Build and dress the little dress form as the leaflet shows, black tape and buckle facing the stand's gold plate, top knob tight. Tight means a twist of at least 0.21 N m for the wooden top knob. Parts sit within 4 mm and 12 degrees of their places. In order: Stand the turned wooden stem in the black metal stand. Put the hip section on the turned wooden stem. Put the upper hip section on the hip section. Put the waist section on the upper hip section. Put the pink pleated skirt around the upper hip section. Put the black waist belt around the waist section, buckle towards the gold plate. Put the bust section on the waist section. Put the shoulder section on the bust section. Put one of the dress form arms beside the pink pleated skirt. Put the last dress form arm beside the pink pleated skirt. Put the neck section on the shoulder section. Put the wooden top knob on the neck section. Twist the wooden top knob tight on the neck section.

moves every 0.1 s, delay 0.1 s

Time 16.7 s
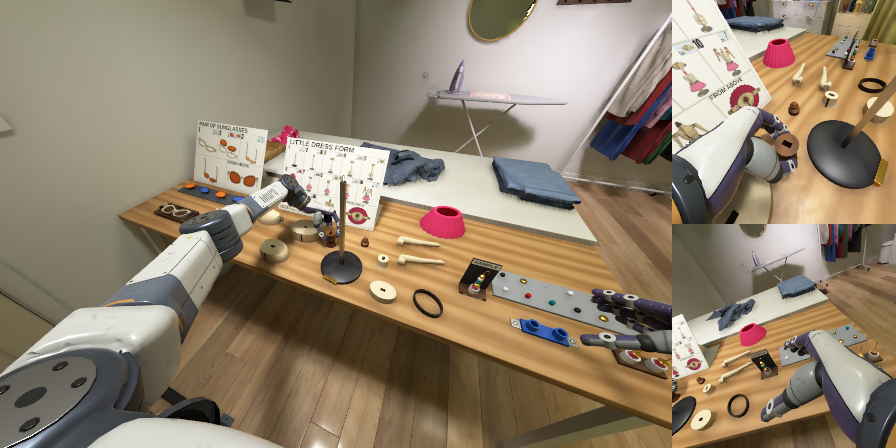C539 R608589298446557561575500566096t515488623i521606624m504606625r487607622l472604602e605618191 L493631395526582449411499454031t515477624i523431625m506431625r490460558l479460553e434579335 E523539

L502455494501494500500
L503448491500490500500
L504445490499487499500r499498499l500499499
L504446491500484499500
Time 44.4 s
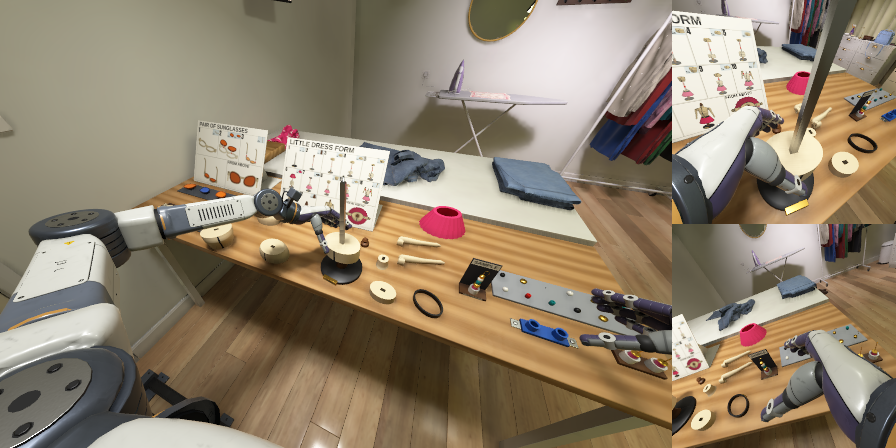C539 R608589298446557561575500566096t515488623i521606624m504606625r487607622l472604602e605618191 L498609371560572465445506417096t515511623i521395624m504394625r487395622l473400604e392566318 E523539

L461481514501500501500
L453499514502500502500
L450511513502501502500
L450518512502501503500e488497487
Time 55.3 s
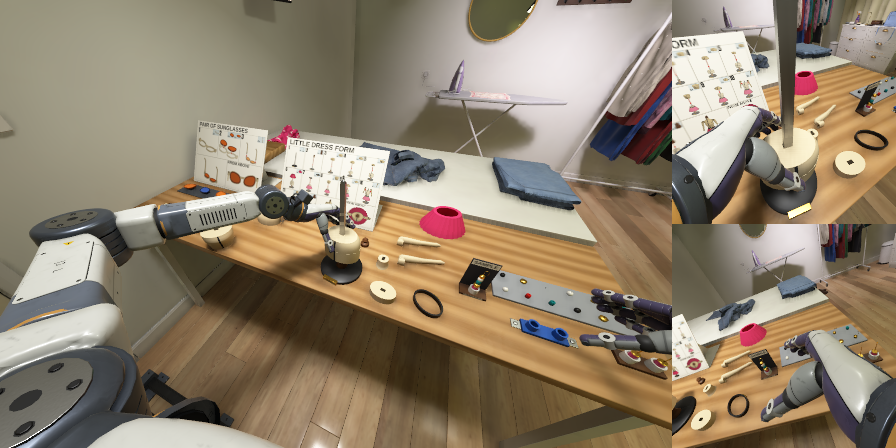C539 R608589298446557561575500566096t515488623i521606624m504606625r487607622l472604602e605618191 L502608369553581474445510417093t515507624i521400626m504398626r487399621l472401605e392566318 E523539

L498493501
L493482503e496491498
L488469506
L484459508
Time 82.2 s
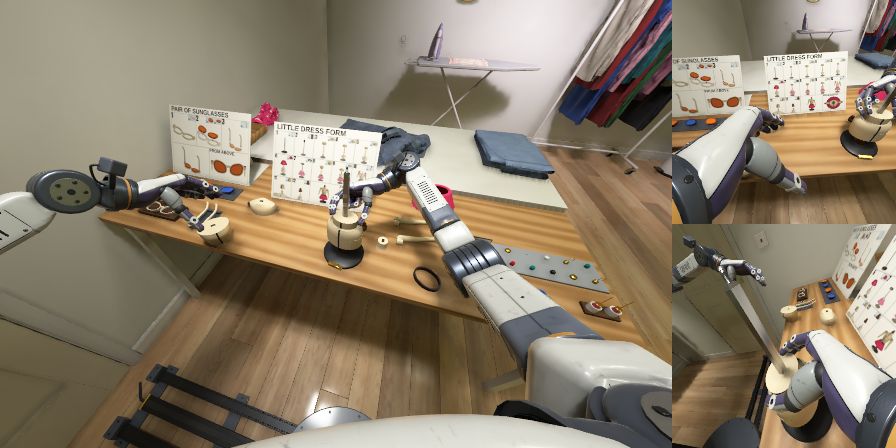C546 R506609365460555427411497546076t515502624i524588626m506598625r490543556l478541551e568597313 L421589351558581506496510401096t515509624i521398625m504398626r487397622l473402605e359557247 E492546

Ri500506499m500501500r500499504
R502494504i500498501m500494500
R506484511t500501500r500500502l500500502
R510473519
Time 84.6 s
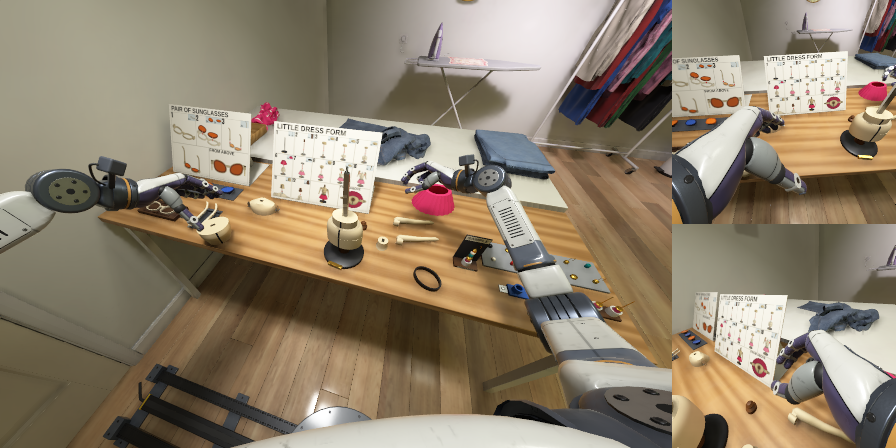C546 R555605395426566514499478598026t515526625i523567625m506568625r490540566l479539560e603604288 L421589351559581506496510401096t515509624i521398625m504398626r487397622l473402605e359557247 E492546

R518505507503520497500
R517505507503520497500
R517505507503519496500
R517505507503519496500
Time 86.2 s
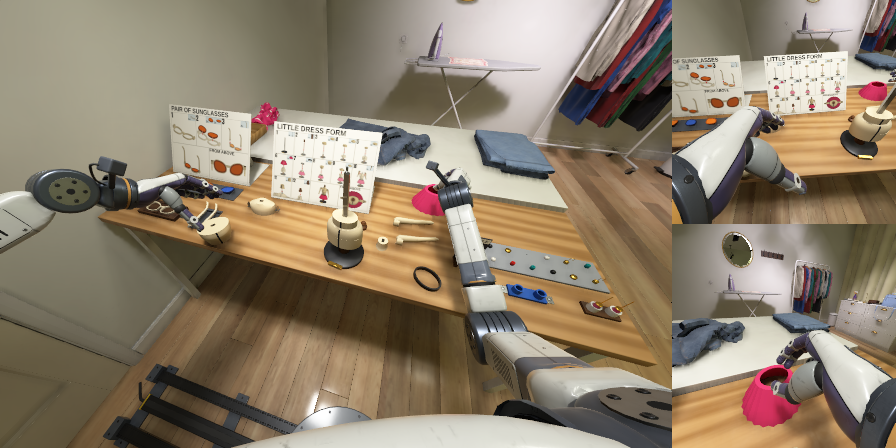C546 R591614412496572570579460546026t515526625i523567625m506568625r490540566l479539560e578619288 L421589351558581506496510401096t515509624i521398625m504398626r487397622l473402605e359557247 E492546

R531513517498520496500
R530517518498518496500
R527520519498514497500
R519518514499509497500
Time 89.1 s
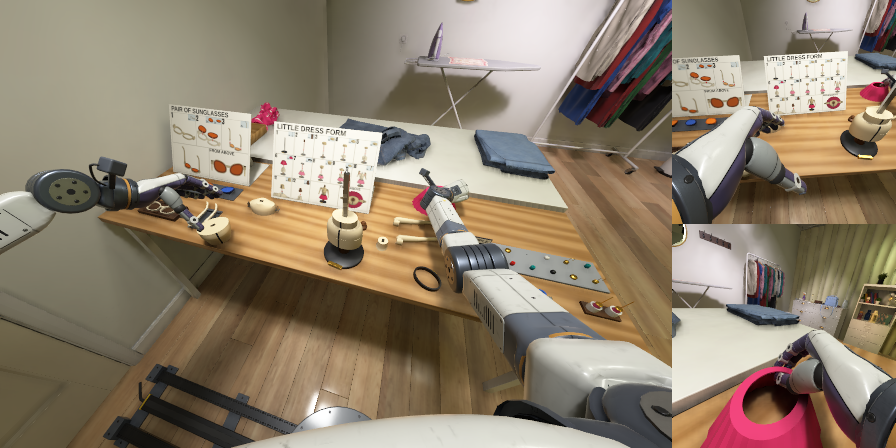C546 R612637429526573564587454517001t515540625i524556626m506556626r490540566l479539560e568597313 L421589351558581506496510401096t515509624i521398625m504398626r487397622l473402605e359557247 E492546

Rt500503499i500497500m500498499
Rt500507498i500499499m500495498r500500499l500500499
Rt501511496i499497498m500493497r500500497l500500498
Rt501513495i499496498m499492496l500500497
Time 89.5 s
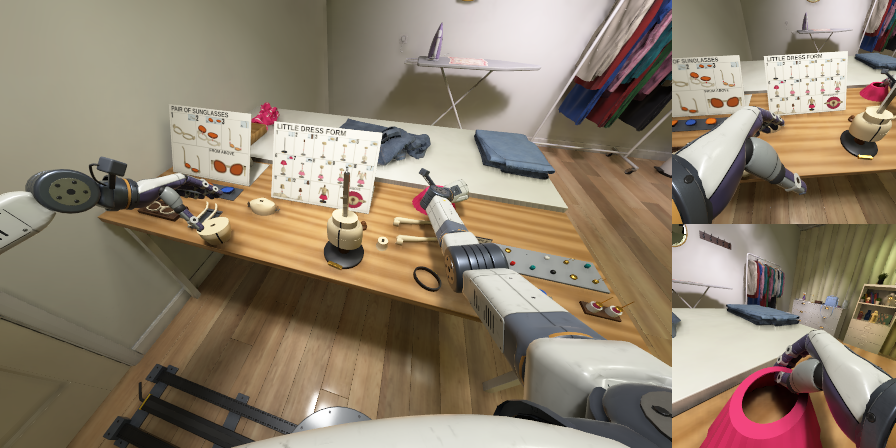C546 R612637429526573564587454517000t515541625i524553625m507556626r490540566l479539559e568597313 L421589351558581506496510401096t515509624i521398625m504398626r487397622l473402605e359557247 E492546

Rr500500497
R500493500r500500497l501501497
R500482500r500500497
R500467500r500500497l501501498
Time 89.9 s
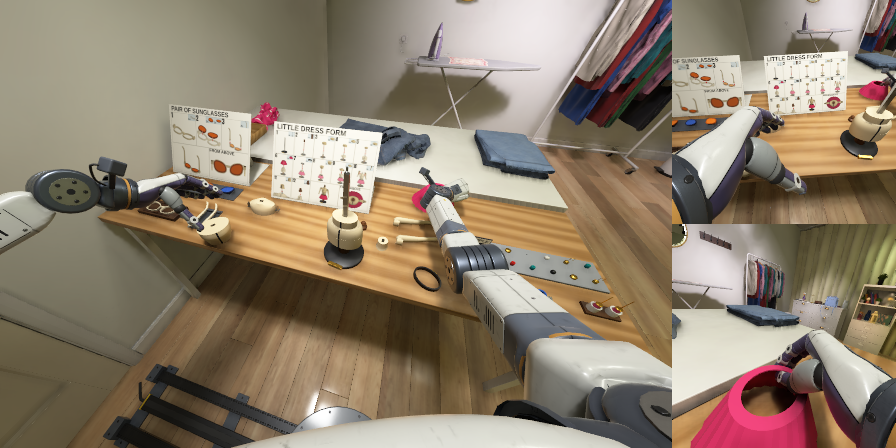C546 R611635429526573564587454517000t515542624i524553625m506555626r490540562l479539556e568597313 L421589351558581506496510401096t515509624i521398625m504398626r487397622l473402605e359557247 E492546

R500455499r500500497l500500498
R500459500
R500478500t502511496r500501497l500500498
R500495500
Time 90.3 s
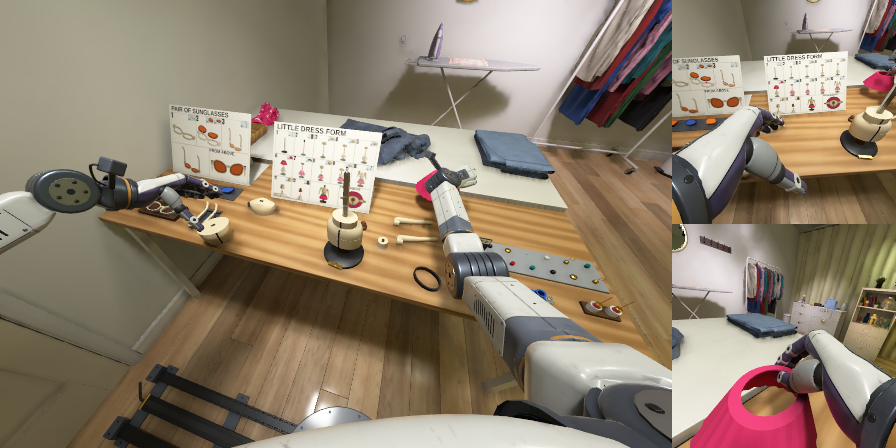C546 R611620429526573564587454517000t515542624i524553625m506555626r490540559l479540553e569600311 L421589351559581506496510401096t515509624i521398625m504398626r487397622l473402605e359557247 E492546

hold
R500500500i499495498r499501499l500501499
hold
hold
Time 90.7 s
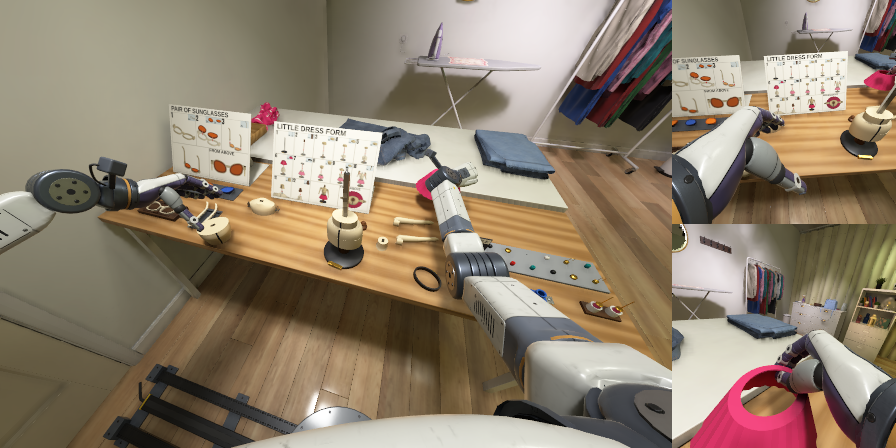C546 R611620429526573564587454517000t515542624i524553625m506555626r490542557l479541552e569600311 L421589351558581506496510401096t515509624i521398625m504398626r487397622l473402605e359557247 E492546

Rr500501499l500501499
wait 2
R484484493500495500500
R469469486500490500500
R459461482500486499500e498527479
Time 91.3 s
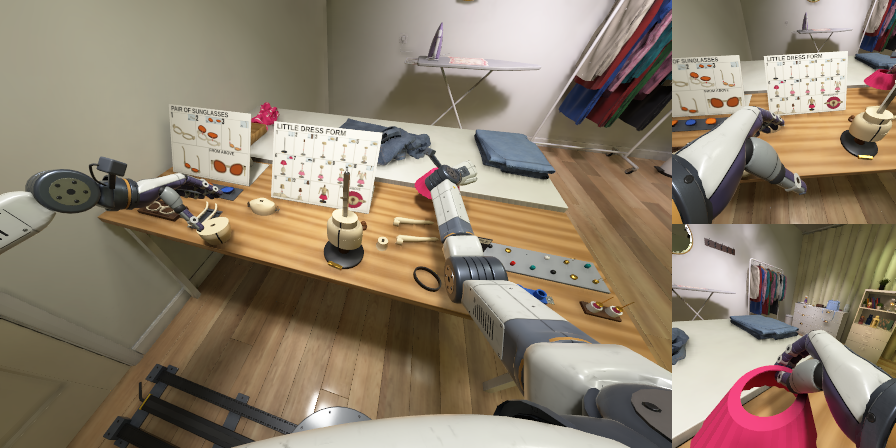C546 R607616427523573565587454521000t515542624i524553625m506555625r490543556l478542551e569602309 L421589350558581506496510401096t515509624i521398625m504398626r487397622l473402605e359557247 E492546

R458462482499485499500e501519483
R457462483499483499500e503514486
R458462484500482500500
R459462484500481500500
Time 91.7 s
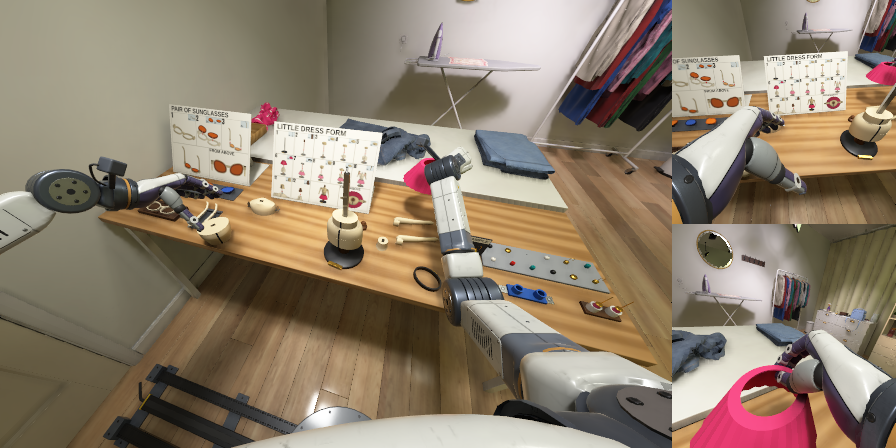C546 R590600420510573568580453539000t515542624i524553625m506555625r490543556l478542551e568611302 L421589351559581506496510401096t515509624i521398625m504398626r487397622l473402605e359557247 E492546

R458462484500480499500
R459462485500479499500
R460463486500478499500
R463465486500479500500e514492504
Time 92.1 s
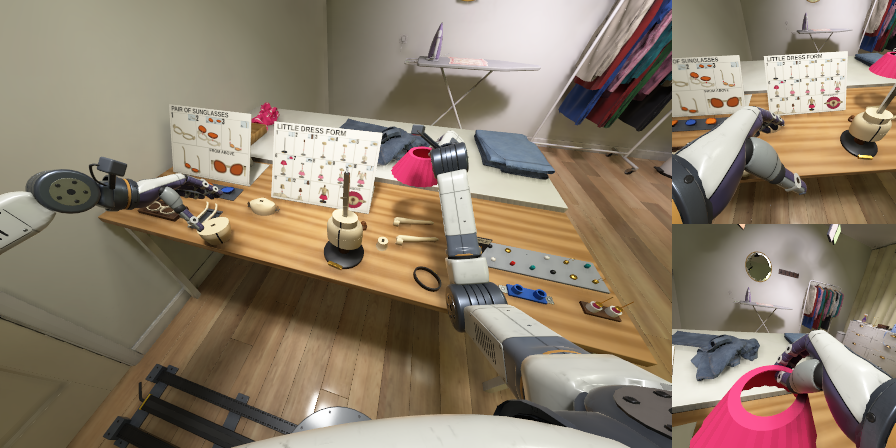C546 R573585414492573568565452559000t515542624i524553625m506555625r490543556l478542551e570612300 L421589351559581506496510401096t515509624i521398625m504398626r487397622l473402605e359557247 E492546

R463466486500478500500
R464468487500478499500
R464469487500479499500
R464470487500479500500
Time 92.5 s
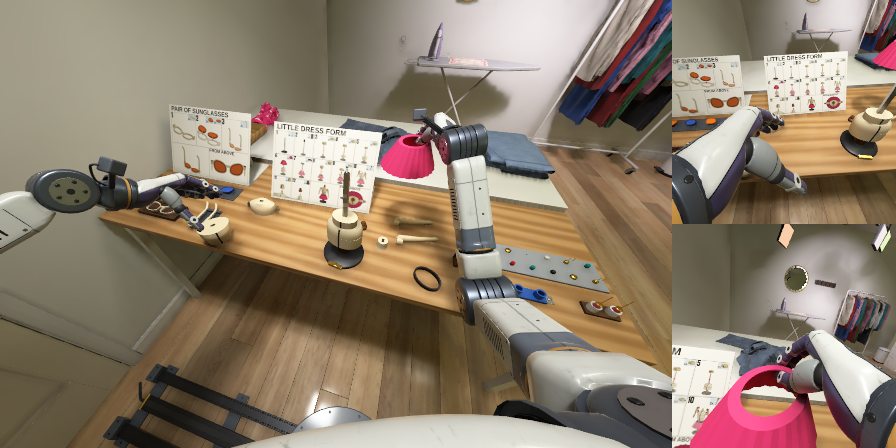C546 R557572408473573563545451575000t515542624i524553625m506555625r490543556l478542551e575609302 L421589351558581506496510401096t515509624i521398625m504398626r487397622l473402605e359557247 E492546

R464472486500479500500
R464474485501478500500
R463475485501479500500
R462477484500479500500
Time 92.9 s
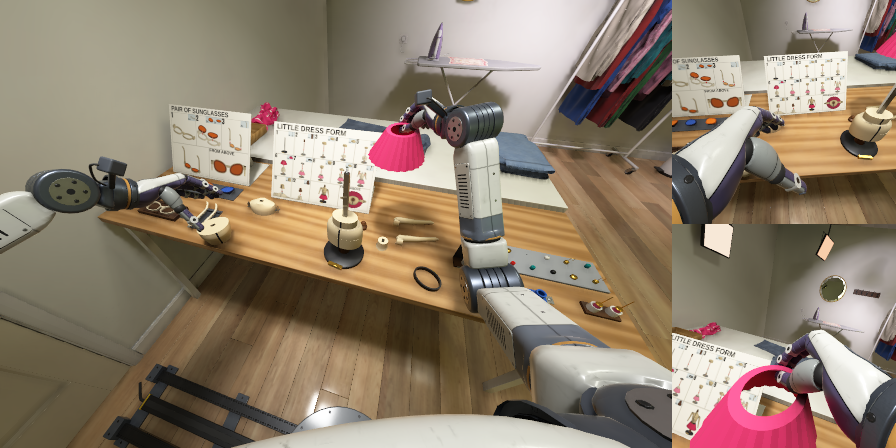C546 R542561402457573553521451584000t515542624i524553625m506555625r490543556l478542551e576604306 L421589351558581506496510401096t515509624i521398625m504398626r487397622l473402605e359557247 E492546

R460479483500479499500
R458482481501479499500
R457484480501479500500
R454486478500479501500
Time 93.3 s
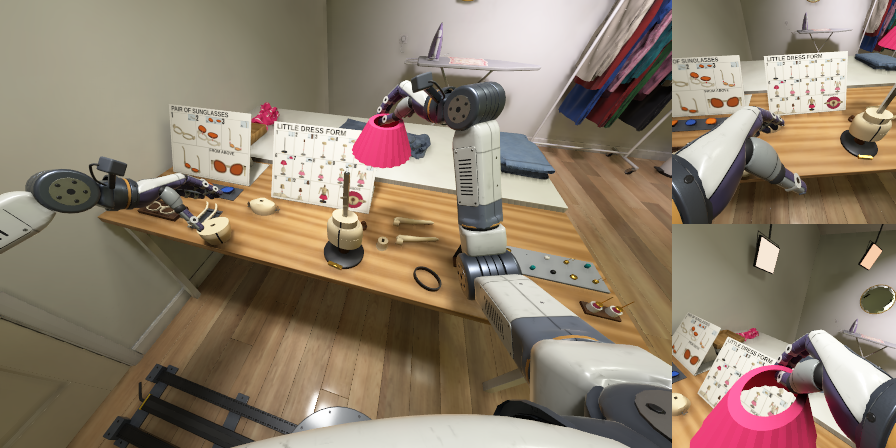C546 R525553394445573540495450586000t515542624i524553625m506555625r490543556l478542551e574598311 L421589351558581506496510401096t515509624i521398625m504398626r487397622l473402605e359557247 E492546

R452490477500479500500
R452499476501481500500
R455511477501483500500
R471531484
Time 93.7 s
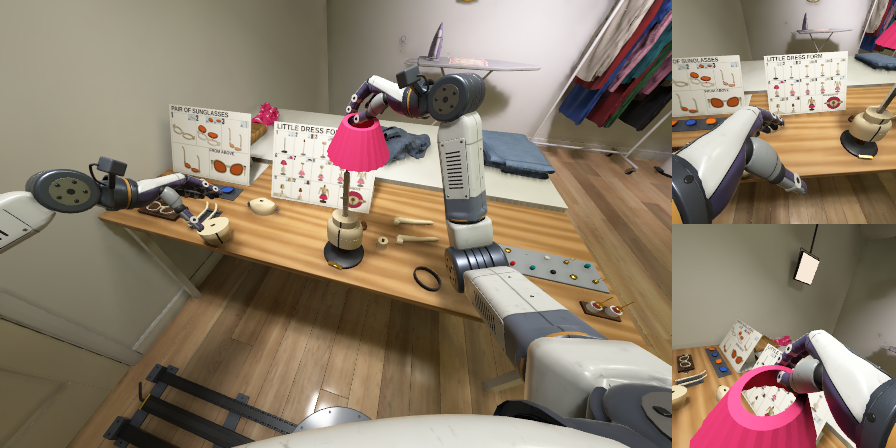C546 R505551384436573524472449581000t515542624i524553625m506555625r490543556l478542551e569596314 L421589351558581506496510401096t515509624i521398625m504398626r487397622l473402605e360557247 E492546

R489548494500496500500
R500559499
R502559500
R501559500
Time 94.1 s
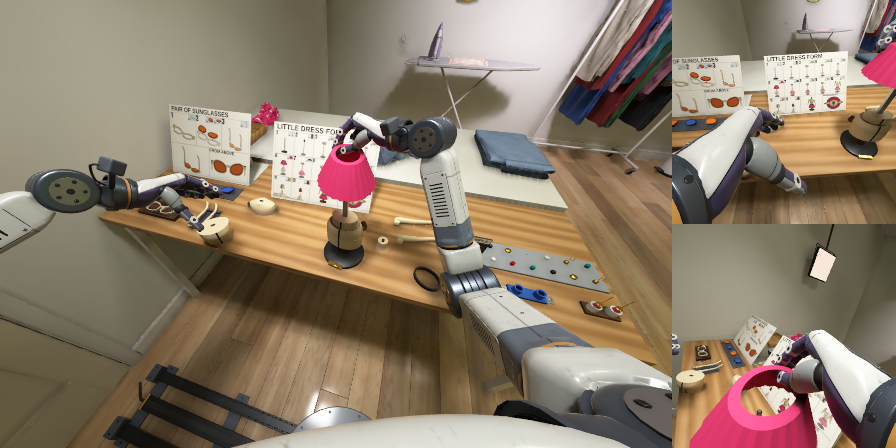C546 R500570381434573520467449579000t515542624i524553625m506555625r490543556l478542551e567607306 L421589351558581506496510401096t515509624i521398625m504398626r487397622l473402605e359557247 E492546

R500558500
R500558500e500525471
R500554500e498521473
R500547500
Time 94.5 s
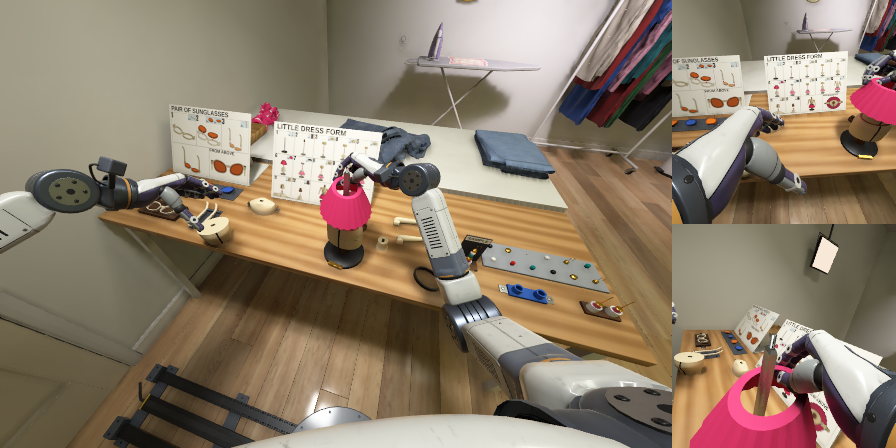C546 R500593381434573520467449579000t515542624i524553625m506555625r490543556l478542551e569618294 L421589351558581506496510401096t515509624i521398625m504398626r487397622l473402605e359557247 E492546

R500535500
R500520500
hold
R500501500
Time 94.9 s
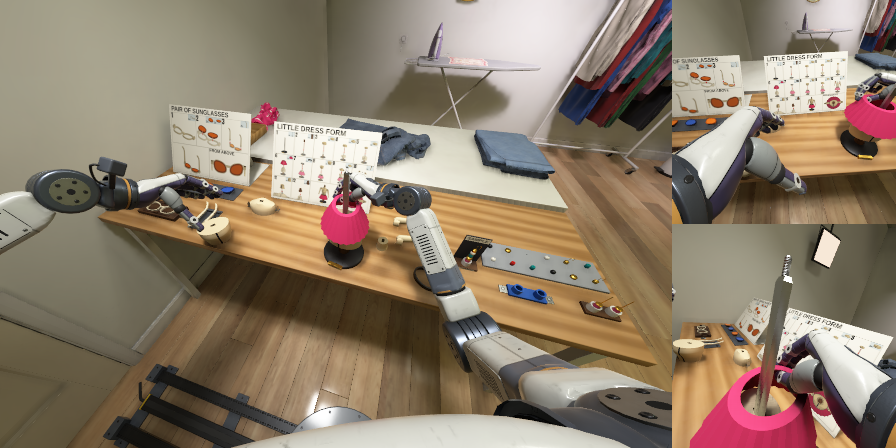C546 R500606381434573520467449579000t515542624i524553625m506555625r490543556l478542551e569623287 L421589351558581506496510401096t515509624i521398625m504398626r487397622l473402605e359557247 E492546

Rt501510497i498494498m500493497r500501500
hold
hold
hold
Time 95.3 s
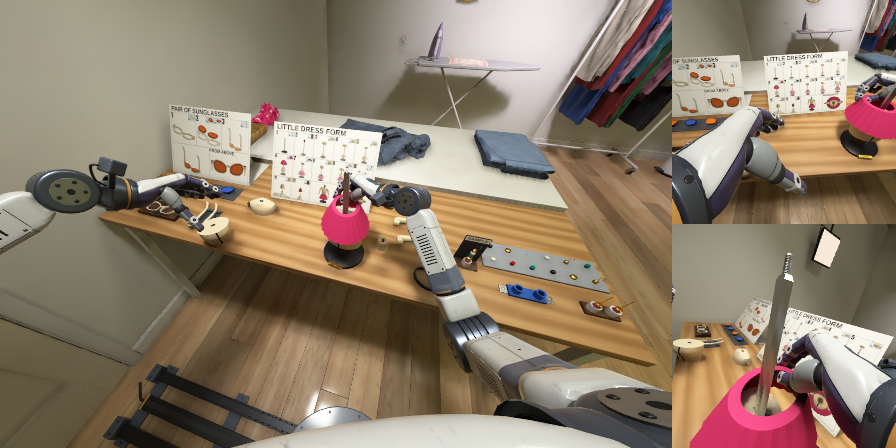C546 R500606381434573520467449579000t515542625i523553625m506554626r490543556l478542550e569623287 L421589351558581506496510401096t515509624i521398625m504398626r487397622l473402605e359557247 E492546

R500505499500499500500
R500511498500498499500
R500513497500498499500
R500510498500498499500t501509497i499496498m500495498
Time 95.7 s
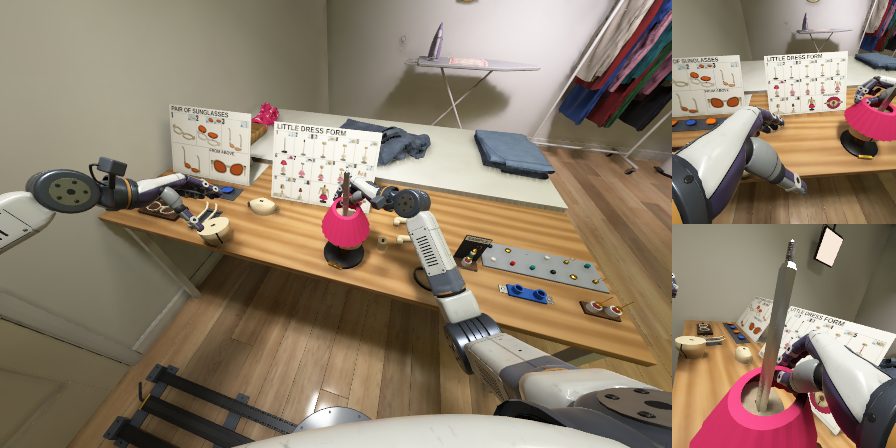C546 R500609380435573519465449579000t515542625i523553625m506554626r490543556l478542550e569623286 L421589351558581506496510401096t515509624i521398625m504398626r487397622l473402605e359557247 E492546

R499504499496499498500t500503499i500499499m500498499
R499499501491499496500t500499500i500501500m500501500
R499496502489500494500t500497500i500503500m500503500
R500497502488500494500t500499500i500501500m500501500
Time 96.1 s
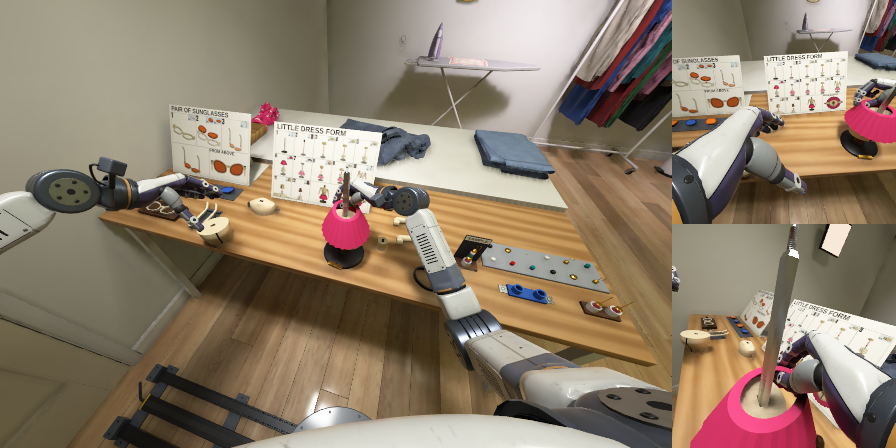C546 R500610380437577512462456582000t515540625i523554625m507556626r490543556l478542550e570622288 L421589351558581506496510401096t515509624i521398625m504398626r487397622l473402605e359557247 E492546

R500497501488500494500t500498500i500502500m500502500
R500496501488500494500t500494499i500505500m500505499r500499501l500500501
R499497502488500494500t500487499i500510500m499512499r500498503l500499503
R499498502489500495500t501492499i500504500m499505499r500499503
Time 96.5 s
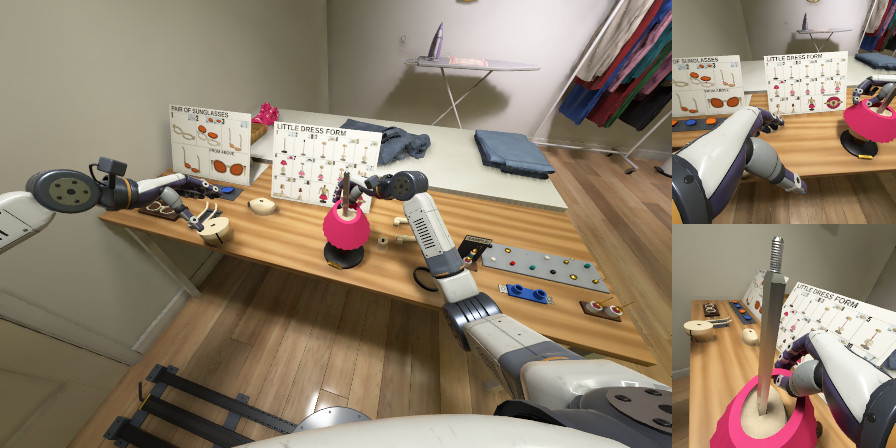C546 R500609380444583499459474587010t514535624i523558625m507561625r490543556l478542551e569617295 L421589351558581506496510401096t515509624i521398625m504398626r487397622l473402605e359557247 E492546

R499499502489500495500t501491500i500508501m500506500r500498506l501498505
R499500502488500495500i500507500m500504500r500499505l500499503
R499501503488500494500t500495500i500508500m500505500r500500504l500500502
R499501502489499494500m500503500r500500502l500500502
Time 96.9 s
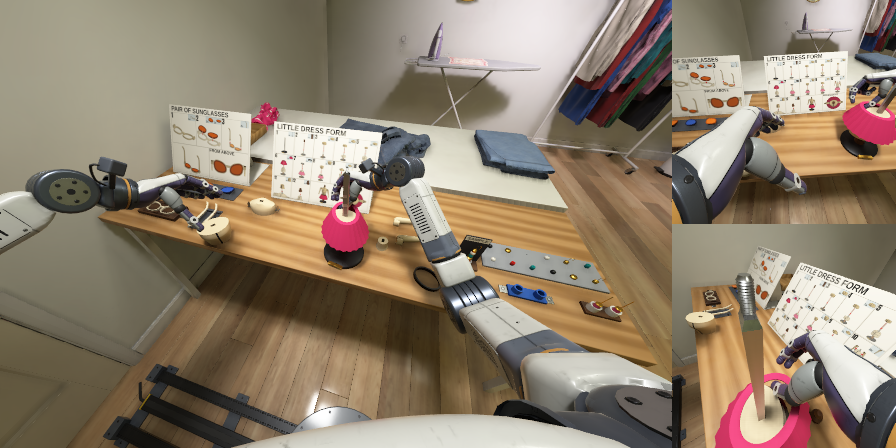C546 R500609380450585485458491590029t515525624i523568625m506569625r490540563l478540556e568612301 L421589351558581506496510401096t515509624i521398625m504398626r487397622l473402605e359557247 E492546

R500497500r500500502
R500492498498500499500r500500502
R501488497r500500502l501500502
R501483497
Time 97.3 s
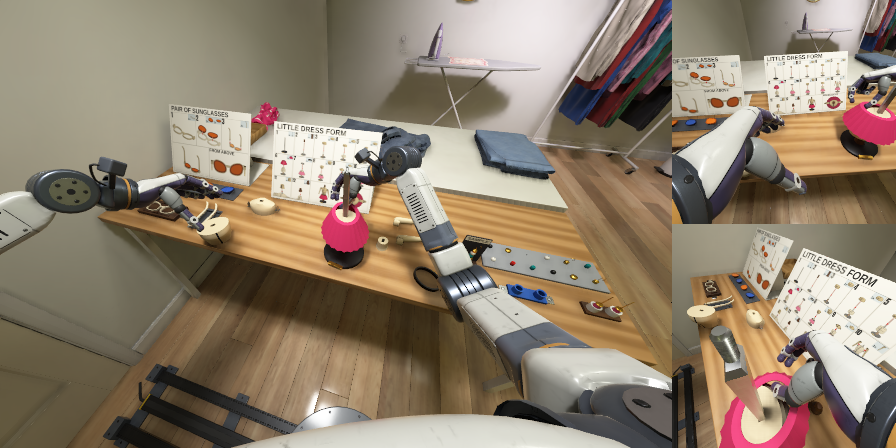C546 R500607380453586478457500590033t515523624i523571625m506571625r490541565l478540558e567608305 L421589351558581506496510401096t515509624i521398625m504398626r487397622l473402605e359557247 E492546

R502476498
R501471498
R501478498
hold
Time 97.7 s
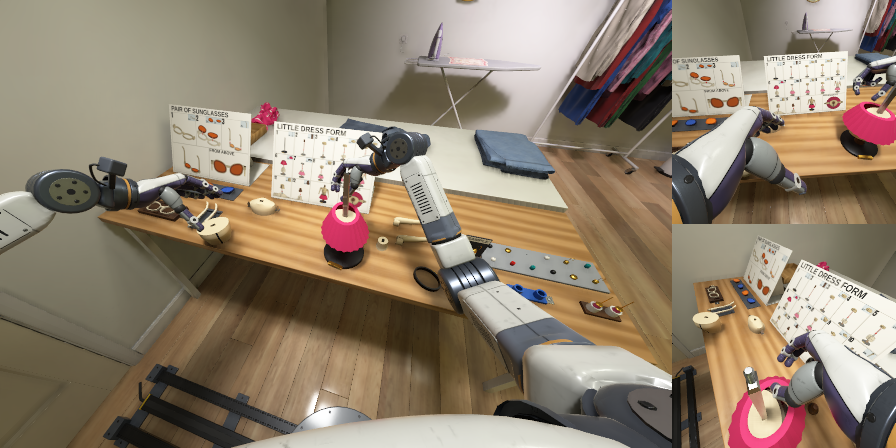C546 R501598379453586478457500590034t515523624i523571625m506571625r490541566l479540559e567605308 L421589351558581506496510401096t515509624i521398625m504398626r487397622l473402605e359557247 E492546

hold
hold
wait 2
R516501497497505503500t500493500i500507500m500507500
R532503493495510507500t500481500i500518500m500519500 L503501501t500495500i500506500m500505499r500505500l500503502
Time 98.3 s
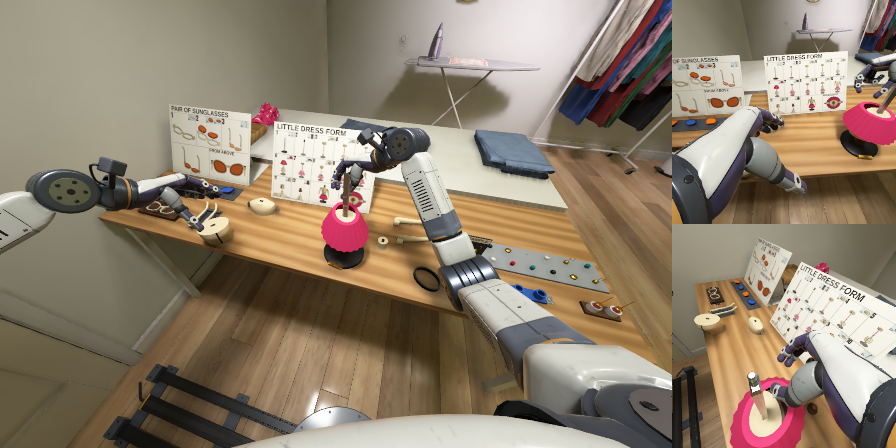C546 R501597379454586478457500590034t515523624i523571625m506571625r490541566l479540559e567604309 L421589351558581506496510401096t515509624i521398625m504398626r487397622l473402605e359557247 E492546

R539510490495513510500t500479500i500520500m500520500 L518507508499501498500m500509499
R533515488495513511500 L535515516498502497500t500495500i500505500m500504500r500505500
R527520489495513510500 L543523520497502496500t500495500i500503500m500504500r500505500
R524521490495513510500t500498500 L544527520496502495500t500492501i500504501
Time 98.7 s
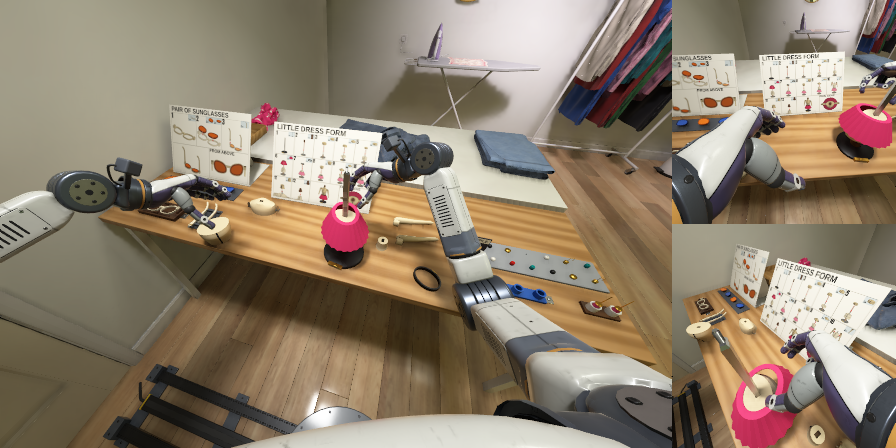C546 R513600375440578481472502596074t515502624i523592625m506592625r490541566l479540559e574611300 L427592354560580504495509401084t515503624i521404625m504405625r487402622l473405607e361559253 E492546

R522521488496514511500m500501500 L544528518496503494500t500499500i500501500m500501500
R521521487497514511500e502525462 L545527517496503494500t500490500i500506500m500503500e520515535
R521523486497514511500e499525459 L546528518496503493500t500502499i501500499m500501500e523516535
R520525485498513511500 L545528519496503493500e526518534
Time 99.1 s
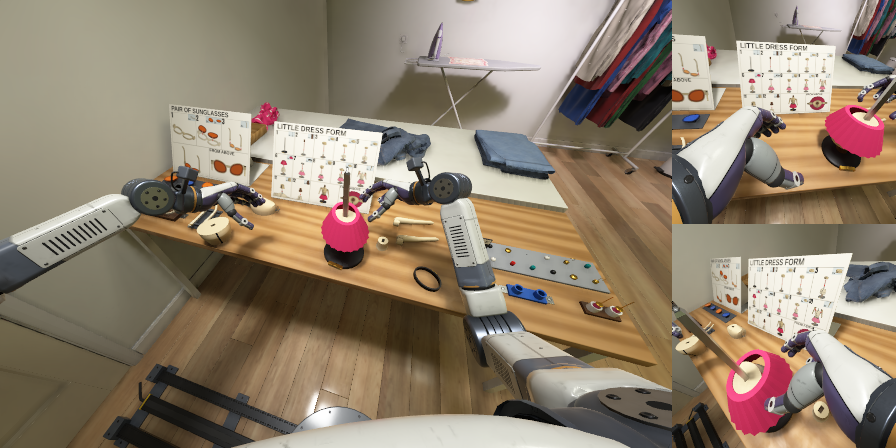C546 R522608371427567490491505599078t515500624i523593625m506593625r490541566l479540559e578621285 L446603361566575497491504400075t515497625i520408626m504406625r488406622l473405607e368566267 E492546

R519529484498513511500 L545529520495503494500t500505500i500497500m500499500
R516533483499513511500 L545527520496503495500
R508533485499511509500 L546527518497502495500
R499529489500507506500 L544528516498501496500
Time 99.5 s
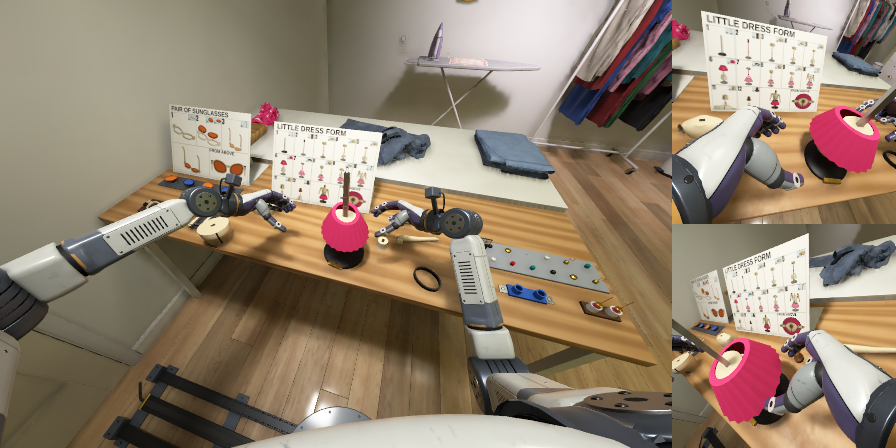C546 R529619365417555503509507599078t515500624i523593625m506593625r490541566l479540559e577630267 L464614369572568489486498401078t515500624i521407625m504407625r488406622l473405607e380574281 E492546

R495518495500504503500 L539527511498501497500e530515520
L531523507e524511515
L518513503
hold
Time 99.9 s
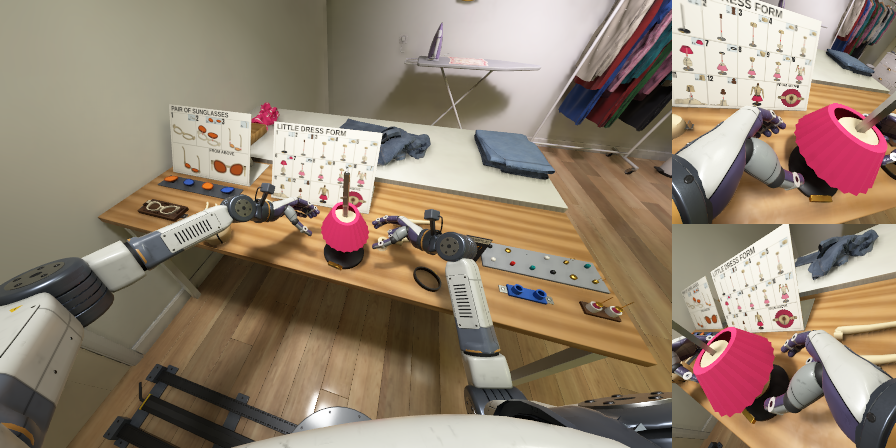C546 R529627362414550509515508598078t515500624i523593625m506593625r490541566l479540559e573634257 L481624373575564485484496401078t515500625i521407625m504407625r488406622l473405607e393581289 E492546

hold
hold
hold
hold
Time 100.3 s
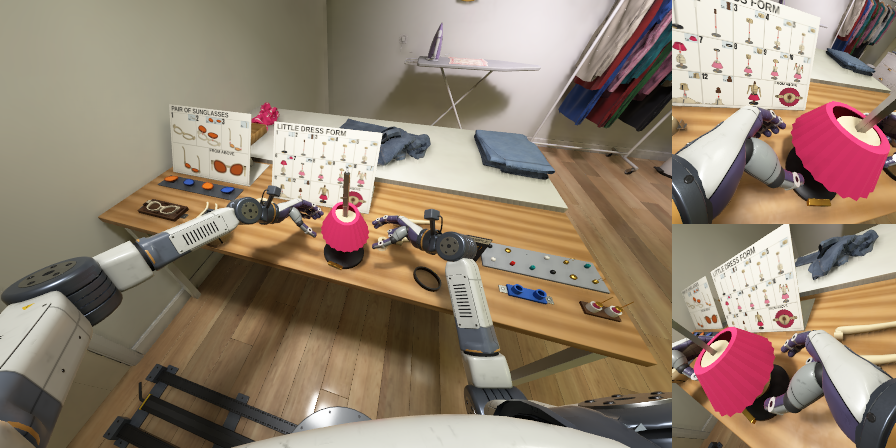C546 R529626362414550509515508598078t515500624i523593625m506593625r490541566l479540559e573634258 L482625374575564486485496401078t515500625i521407625m504407625r488406622l473405607e394582290 E492546

R489507501 L510509498
R478514502500500501500e492502499 L520518495499500499500
R475515503e498501499 L522520494
R481511502 L517514497500500500500
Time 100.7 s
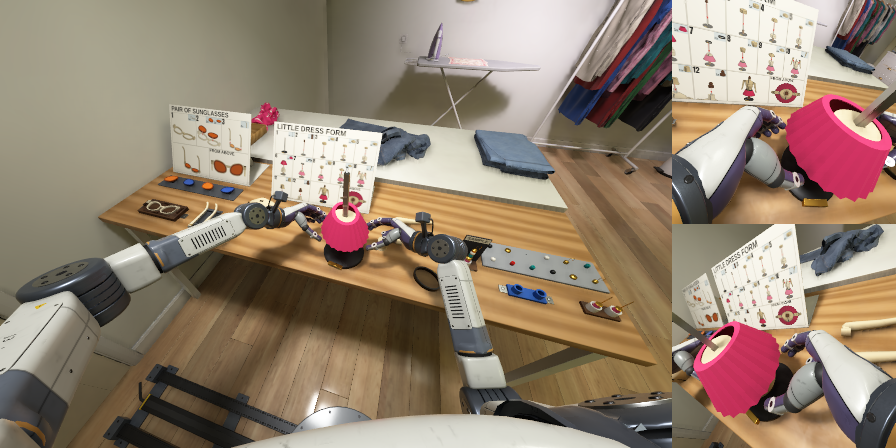C546 R523630363414549509515508599078t515500624i523593625m506593625r490541566l479540559e571634258 L487630372576564485485496401078t515500625i521407625m504407625r488406622l473405607e396583291 E492546

R490504501 L509506499
R496498500 L504499499
R499494500 L499495500
R500495500 L499494500
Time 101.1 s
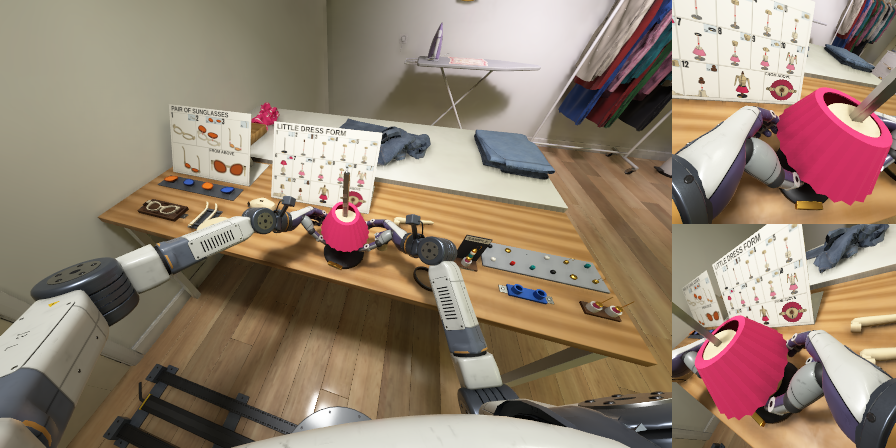C546 R519631363414549509515508599078t515500624i523593625m506593625r490541566l479540559e570634258 L491631372575564486485496401078t515500625i521407625m504407625r488406622l473405607e399584292 E492546

R500497500
hold
hold
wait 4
R500499501500496500500 L500499497500496501500
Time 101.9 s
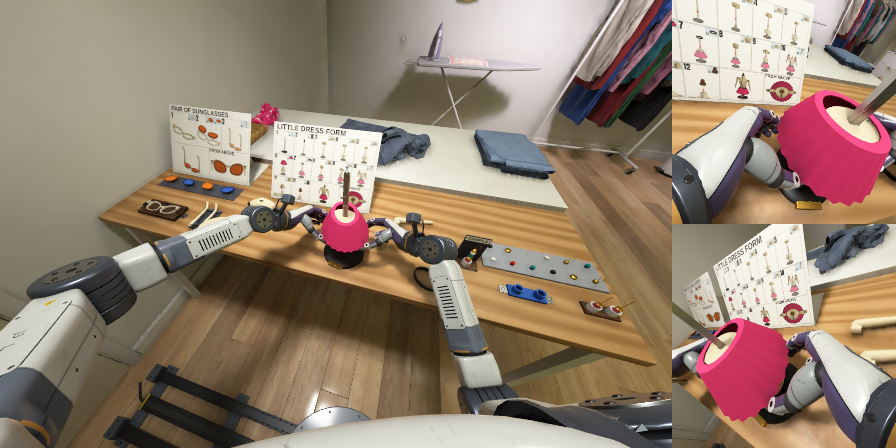C546 R519630363414549509515508598078t515500624i523593625m506593625r490541566l479540559e570634258 L490630372575564486485496401078t515500625i521407625m504407625r488406622l473405607e398584292 E492546

R501498501500492500500 L499498492500492501500
R502497503500489500500 L498497489499490500500
R501497504500488501500 L499498487499489500500
R500498505499488501500 L500498489499488500500
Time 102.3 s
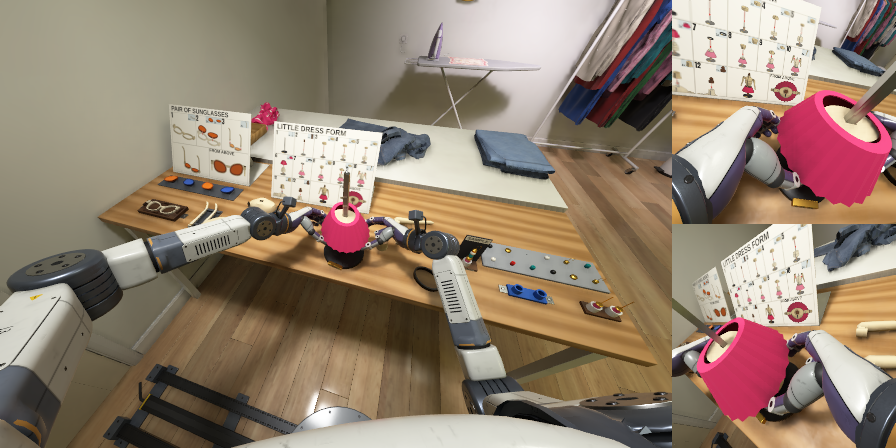C546 R520629364413549501506508599078t515500624i523593625m506593625r490541566l479540559e574632262 L490630369576565492493495400078t515500625i521407625m504407625r488406622l473405607e395578292 E492546

R500499508499486501500 L500499489499485500500
R500500510499483500500 L499499489499483500500
R499500512499481500500 L499499489500481501500
R498500512499481500500 L500500489500480501500
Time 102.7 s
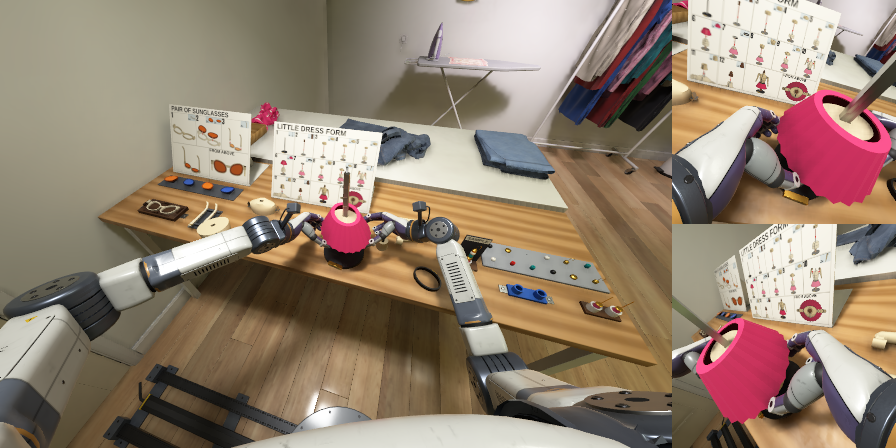C546 R520629366414548483486509599078t515500624i523593625m506593625r490541566l479540559e577628272 L490629365576565506513494401078t515500625i521407625m504407625r488406622l473405607e393588286 E492546

R497500512499481501500 L502500489500481501500
R496501511499481501500 L503500488499481500500e513523492
R495501511500481500500 L504500488499481500500e516520496
R495500510500481500500 L505500488499481500500e519519497
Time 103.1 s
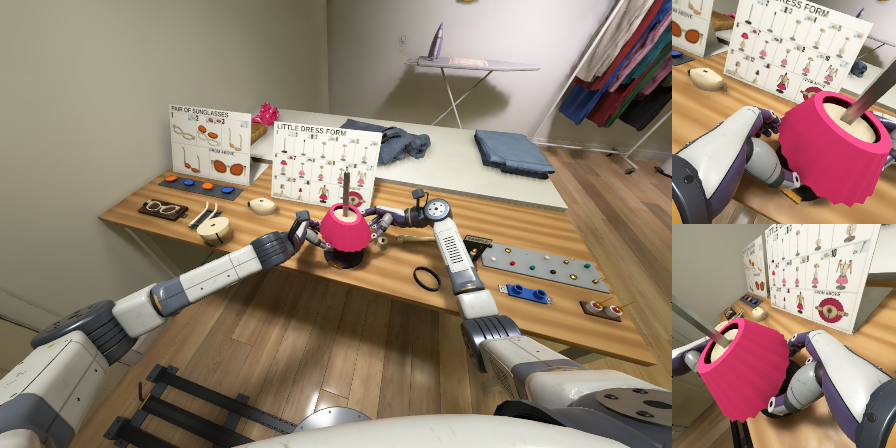C546 R519629370421547460460510591078t515500624i523593625m506593625r490541566l479540559e577621287 L490629361571566526539494408078t515500625i521407625m504407625r488406622l473405607e396600280 E492546

R494500510499481500500 L506500489499481501500
R494500510499482500500 L507500489499481501500
R494500508499485500500 L506501491499485501500
R496500505500489499500 L506501493499489500500
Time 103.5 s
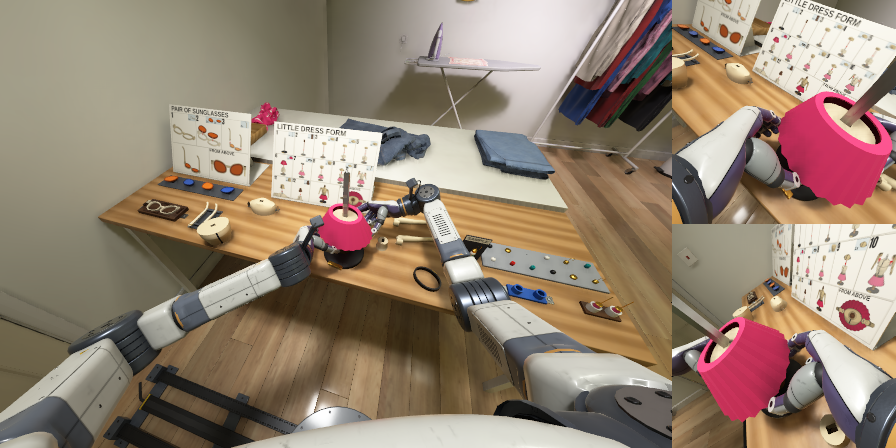C546 R517629373434546440437511577078t515500624i523593625m506593625r490541566l479540559e571610303 L491628358561566543563493422078t515500625i521407625m504407625r488406622l473405607e405608279 E492546

R497500502500493499500 L503500497499494500500
hold
L501500500500499500500
hold
